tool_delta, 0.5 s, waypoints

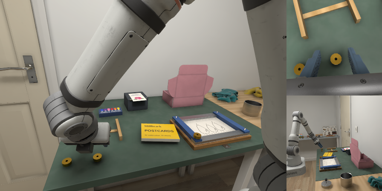R -138 307 374, -3 79 61, 100 0 5, 51. Camera 376, 1 35 94, 100 -4 0

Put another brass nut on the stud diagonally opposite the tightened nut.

R469503542501500499500
